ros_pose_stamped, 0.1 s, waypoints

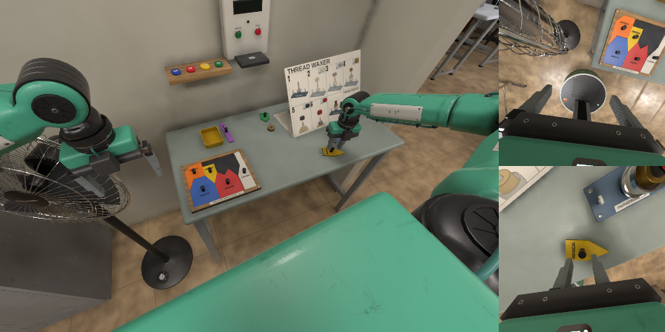R 487 -612 49, 2 0 -100, -35 -94 -1, 34. L 453 96 297, 0 0 -100, 0 -100 0, 110. Camera 122 -35 655, 55 -27 -79, -44 -90 0
right_pose: {position: {x: 0.4875, y: -0.6121, z: 0.0493}, orientation: {x: -0.984, y: 0.178, z: -0.009, w: 0.002}}
right_gripper: {position: 0.0341}
left_pose: {position: {x: 0.4534, y: 0.0955, z: 0.2965}, orientation: {x: -1.000, y: -0.001, z: 0.001, w: 0.001}}
left_gripper: {position: 0.1100}

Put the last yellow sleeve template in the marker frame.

right_pose: {position: {x: 0.4938, y: -0.6158, z: 0.0405}, orientation: {x: -0.984, y: 0.179, z: -0.005, w: 0.001}}
left_pose: {position: {x: 0.4535, y: 0.0960, z: 0.2964}, orientation: {x: -1.000, y: -0.001, z: 0.001, w: 0.001}}
